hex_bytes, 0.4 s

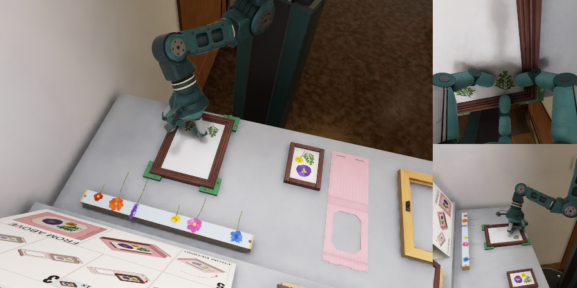R -70 707 527, -3 99 10, -55 -10 83, 36, tips 0 -26 136, 22 13 137, -23 13 136. Base. Camera 714, 0 84 55, 100 0 0

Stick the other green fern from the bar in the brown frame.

7FD8077CA800800800C12800800800800800800800800800800800800
